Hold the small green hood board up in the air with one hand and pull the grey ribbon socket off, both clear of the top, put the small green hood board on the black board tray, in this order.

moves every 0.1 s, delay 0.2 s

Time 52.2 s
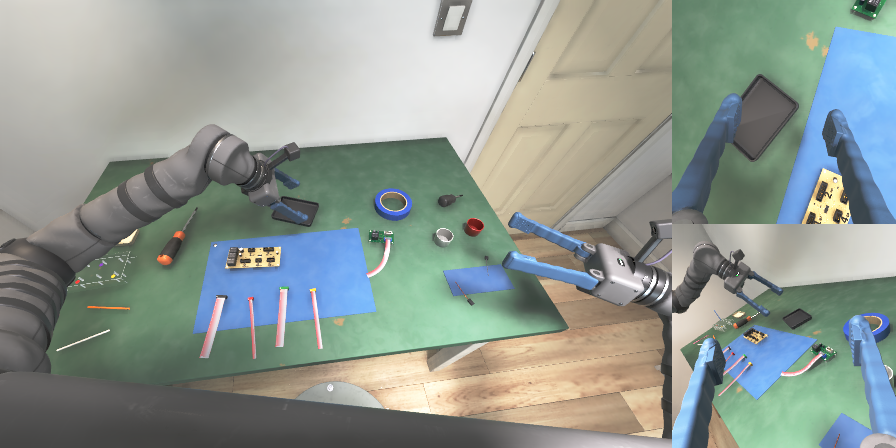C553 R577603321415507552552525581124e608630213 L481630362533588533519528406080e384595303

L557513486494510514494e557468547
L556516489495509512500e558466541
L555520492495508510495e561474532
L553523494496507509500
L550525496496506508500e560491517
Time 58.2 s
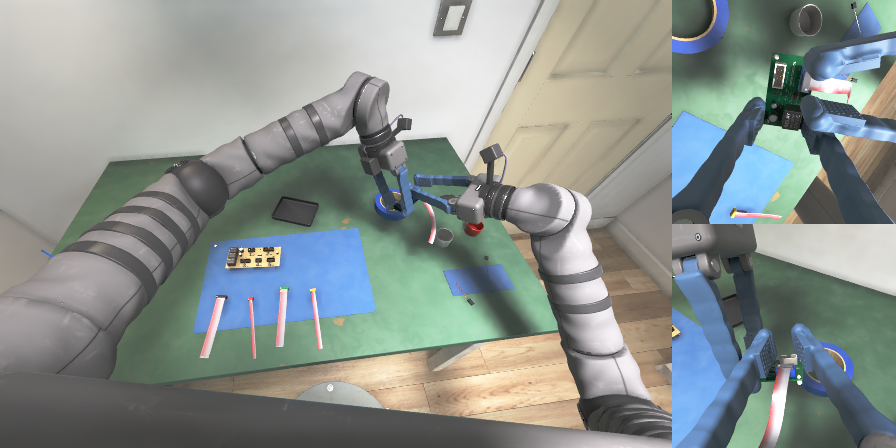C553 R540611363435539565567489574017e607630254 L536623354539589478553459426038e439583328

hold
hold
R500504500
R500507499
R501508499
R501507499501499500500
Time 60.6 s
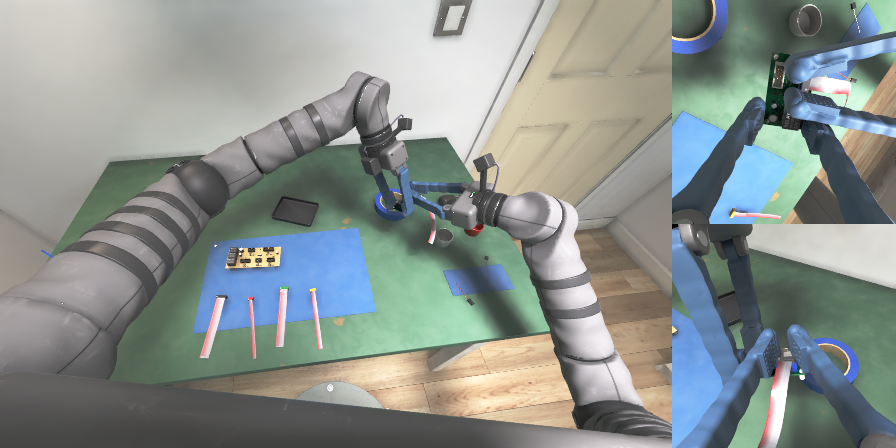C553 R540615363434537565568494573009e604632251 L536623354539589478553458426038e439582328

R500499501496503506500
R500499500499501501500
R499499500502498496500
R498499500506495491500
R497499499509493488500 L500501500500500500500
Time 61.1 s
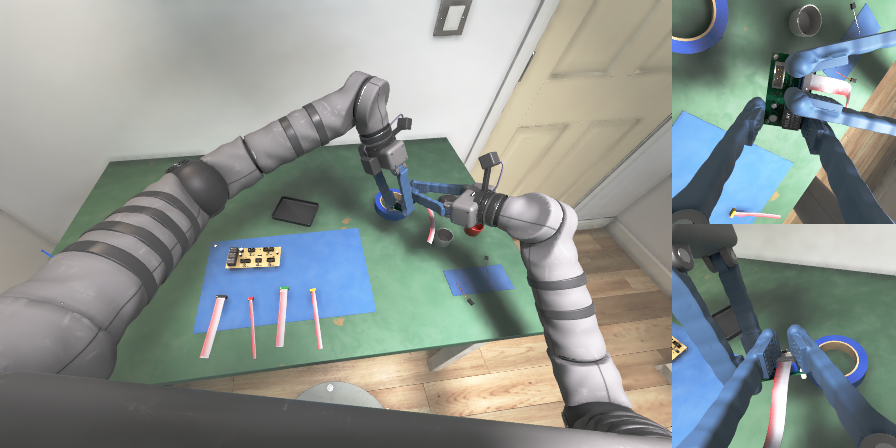C553 R540615363434536566571503570009e603633251 L536623354539589478553458426038e439583328

R498499499509494489500
R498499499507495491500
R499498500502498497500
R500498501498501502500e495503501
R501498501495504507500
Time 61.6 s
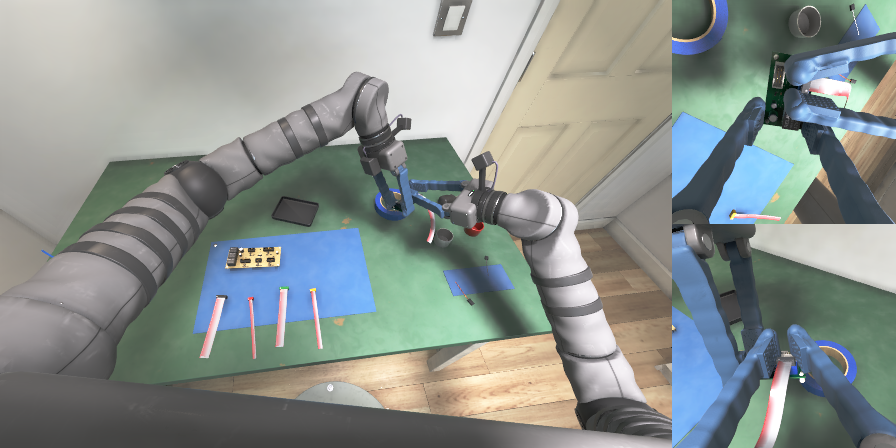C553 R539615363434539565565485575009e607630252 L536623354540589478553458426038e439583328

R502500502493506510500
R501500501493506510500
R501500501495504507500
R500499500499501502500
R499499500503498496500
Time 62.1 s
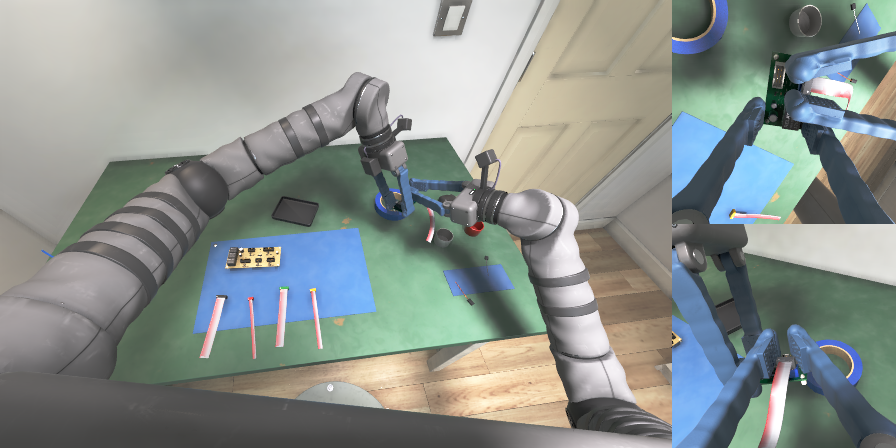C553 R540614364434537566570499571009e603633252 L536623354539589478553459426038e439583328

R498499499506495491500
R497499499508493488500
R498499499508493488500
R499499499507495491500
R499499500503498496500
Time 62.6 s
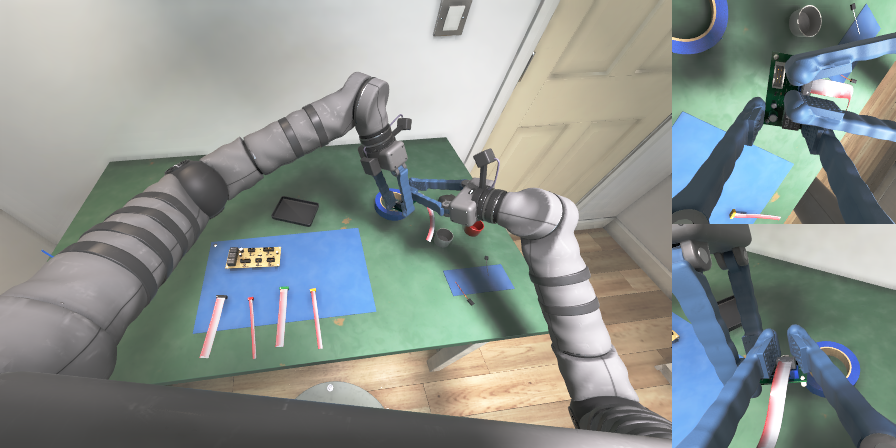C553 R539614363434539565565486575009e607630253 L536623354539589478553459426038e439583328

R500499500499501502500
R500499501495503506500
R501499501494505509500
R501498502494505509500
R500498501495504506500
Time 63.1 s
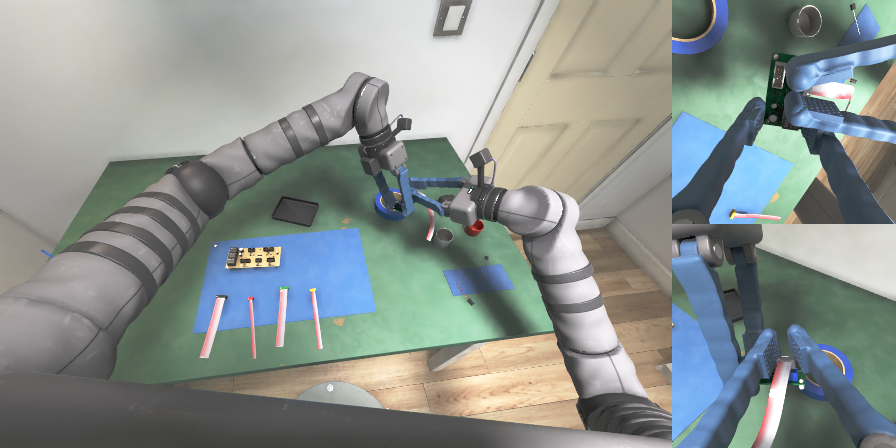C553 R539613363434538565566488574009e606630253 L536623354539589478553458426038e439583328

R499498501499500499500
R497497500502497492500
R496495501500497488500
R495494502495499488500
R497495502494500492500
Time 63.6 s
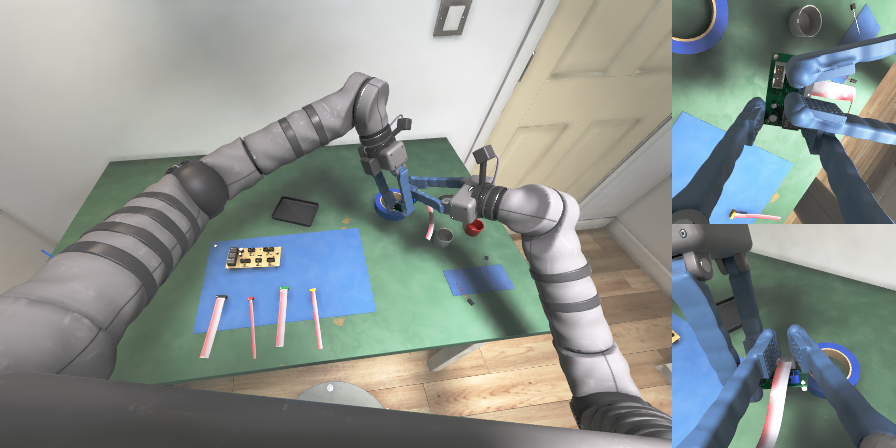C553 R538612364435540565567489574009e608629256 L536623354539589478553459426038e439583328

hold
hold
hold
hold
hold
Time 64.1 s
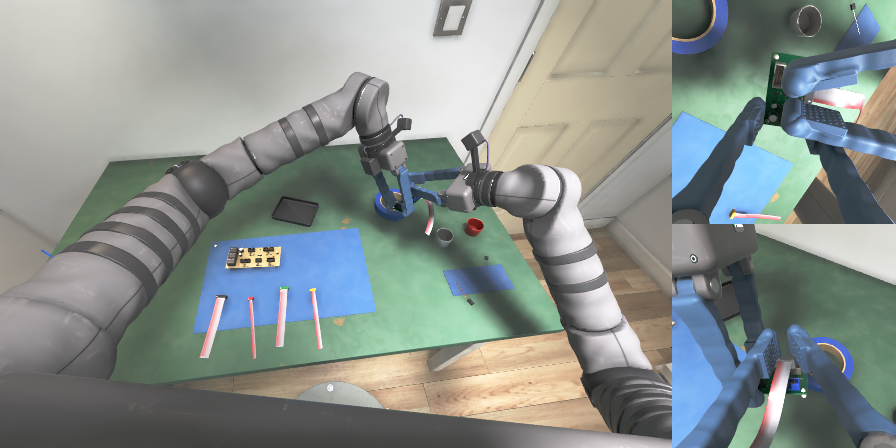C553 R537611364439549562565488575009e610624262 L536623354539589478553459426038e439583328

R500504495499497499500 L490502504501503501500
R499509490499493499500 L478505508503507502500
R499515482498488499500e508499490 L463509514505512503500
R499519476497485500500 L453512518506515505500
R499521472496482499500 L445513522507518506500e473487502
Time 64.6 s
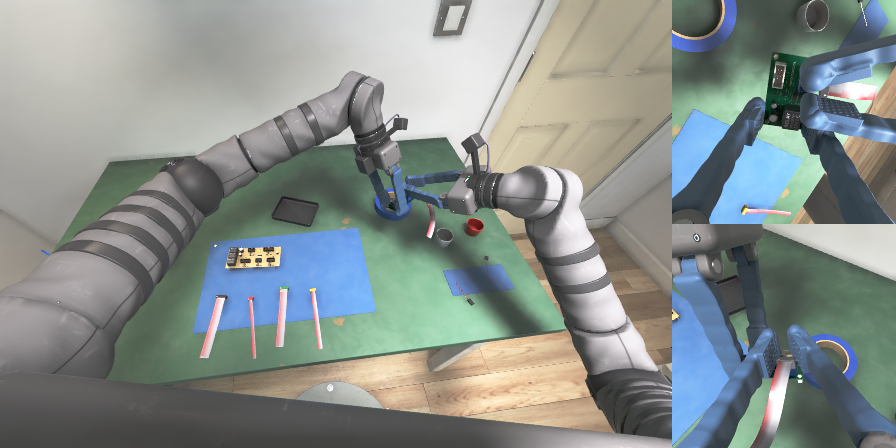C553 R537614360434551555558488581009e612624261 L527625357535591479547463420038e435581328

R499523470496481499500 L442514523508519506500
R499523469496480499500 L441514523508519506500
R499524469496480499500 L441514523508519506500
R499524469496479499500 L441514523508519507500
R499524469496479499500 L441514523508519506500
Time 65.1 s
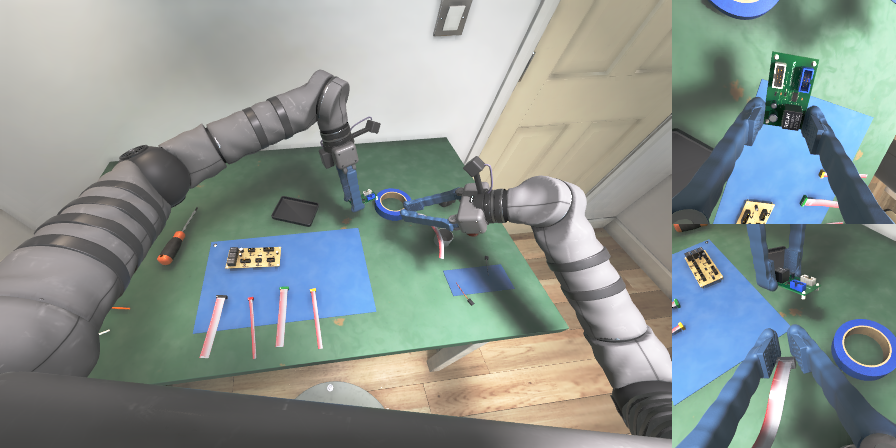C553 R537624348423554533535492593009e618621256 L504631366522596481526476407038e422575328

R498525471496480499500e506494502 L441514523508519506500
R497526474496482499500 L441514523508519506500
R494527479496484499500 L441514524509519506500e475494493
R491527485497487499500 L443514523509519506500e476496493
R487529490498489499500 L451519520508518506500
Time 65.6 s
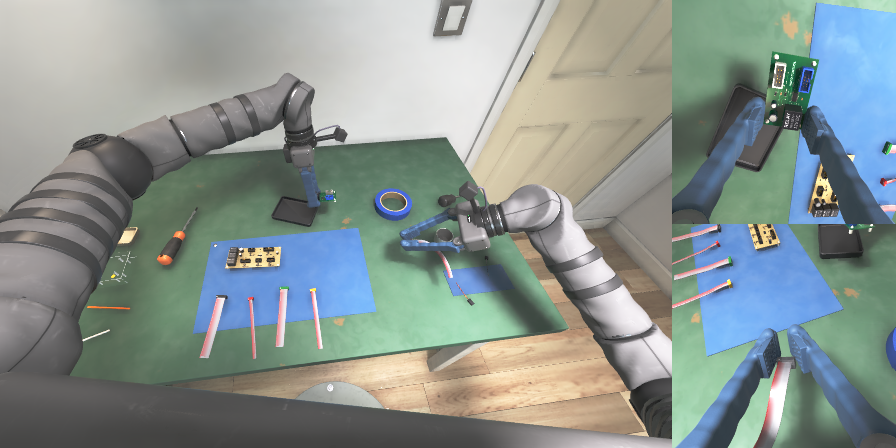C553 R536635335418556507506497600009e621618256 L477637376509599489499489401038e410570326

R485530493498490499500 L463523515507516505500
R487527496498492499500 L478525509505512504500
R489521498499495499500 L489522505504508503500
R494513499500497499500 L496514502
hold
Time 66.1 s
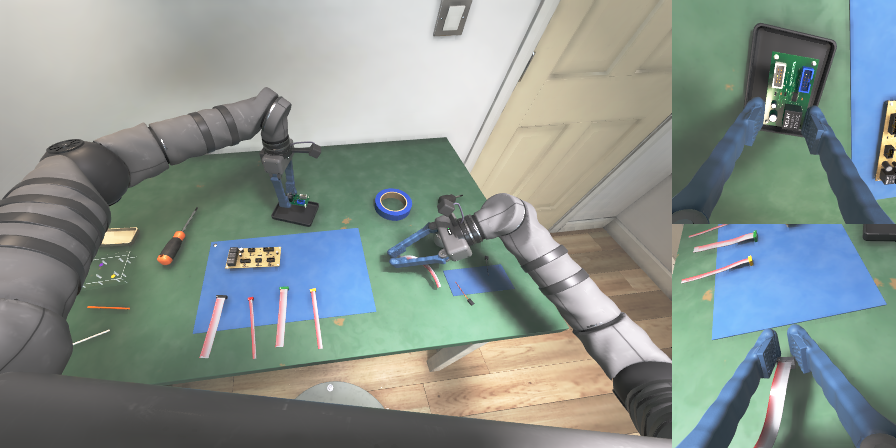C553 R530647332418557493491500600009e617620261 L461647382500600497477498403038e404572324

R499501500500500500500
hold
hold
hold
hold
R495507500 L500507500501501500500
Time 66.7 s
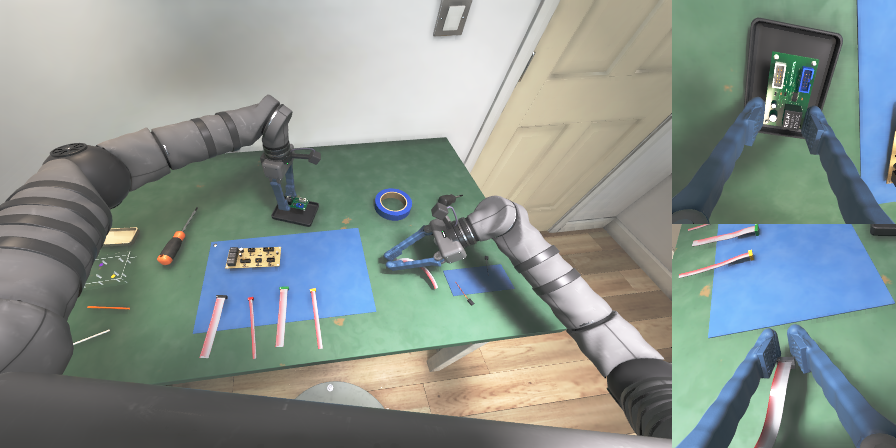C553 R529648332418557492491500600009e616620261 L461649383500600498476498403038e404572324

R491514499 L500514500501502499500
R489518499 L500519500
R492516499 L500518501
R495513500 L500515501
R498509500 L500511500
R499505500 L500506500
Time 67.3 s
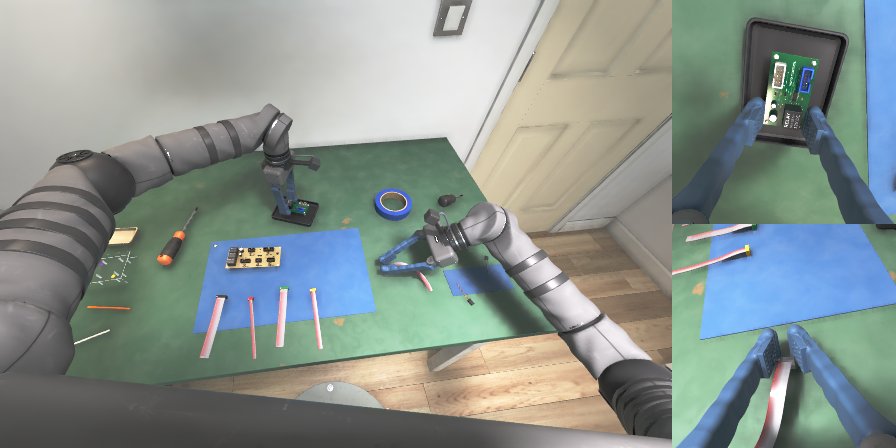C553 R526654332418557492490500600009e614622261 L461655383501600499474499403038e405576323

R500502500
R500501500
hold
hold
R500501500500500500519 L500500500500500500510
L500500500500500500506
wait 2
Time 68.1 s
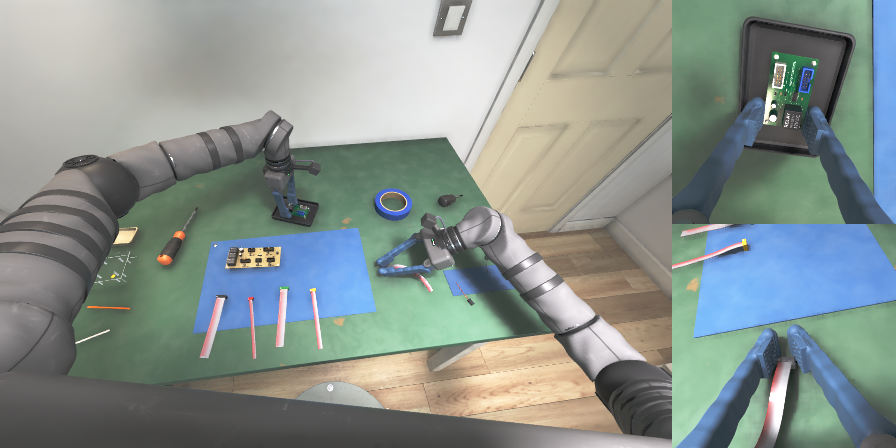C553 R526656332418557492491500600009e613623261 L461657383501600499474499403038e405577323

hold
hold
R500497498 L500495500
R500487498e500499501 L500486500
R501476499500500500505 L500476499501500500500
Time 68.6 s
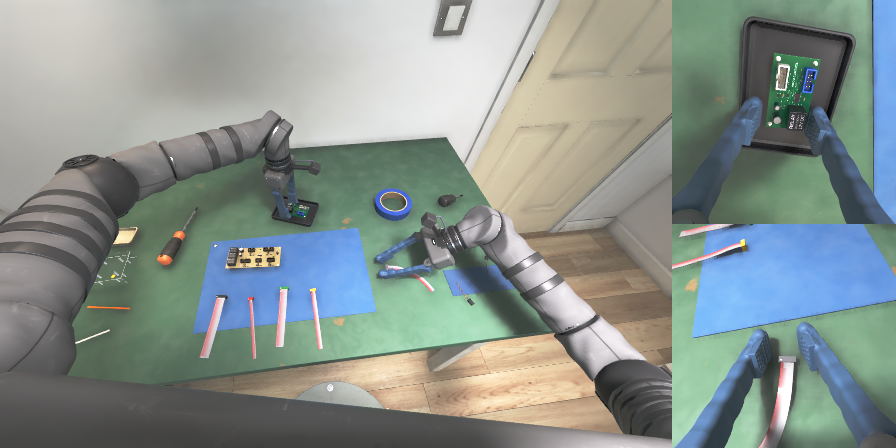C553 R526656332418557493491500600027e613623261 L461657383501600499474499403045e405577323

R504469501 L500470498502500500500
R510465501500500500517 L499469494506500499512
R517461502 L498470489511500498500
R520464501500499500520 L497472484516500497522e461497480
R517471501 L497473482518500497500
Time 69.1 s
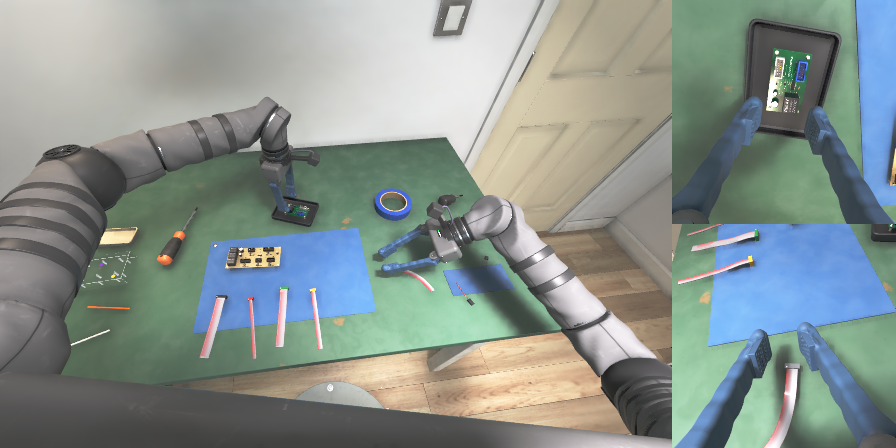C553 R528644332419558493491500600039e617619262 L461646381501600504474504404045e398571321

R511481501 L497477484516500497504
R505491501 L498481488512500497500
R502497500 L499488492508500498500
hold
hold
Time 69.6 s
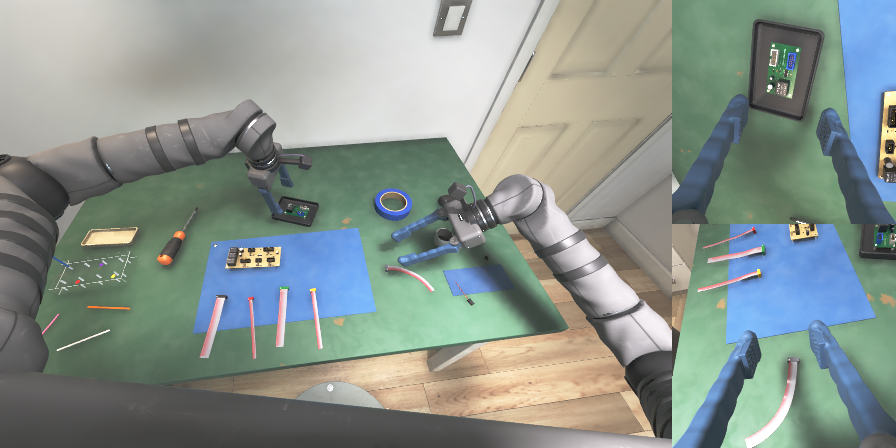C553 R534634333419558492490500600050e621614264 L460635374505596529475529408070e384570313

hold
hold
hold
hold
hold
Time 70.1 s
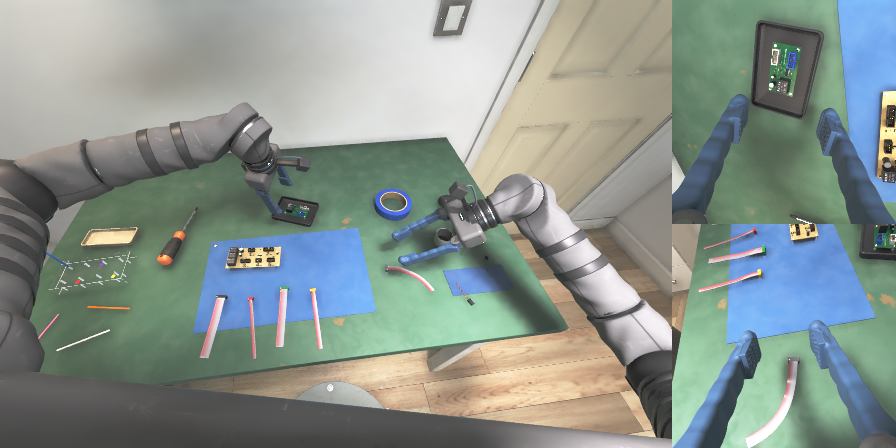C553 R534634333419558492490500599050e621614264 L460634374506595530475530408070e384570313

hold
hold
hold
hold
hold
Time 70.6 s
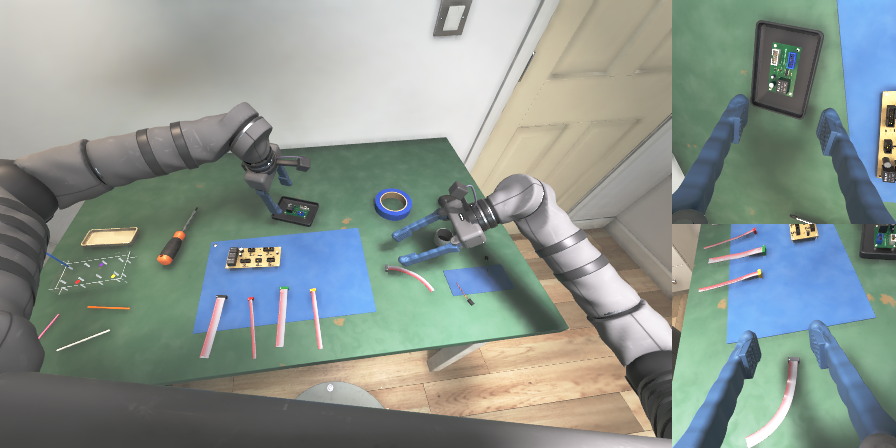C553 R534634333419558492490500599050e621614264 L460634374506595530475530408070e384570313

done
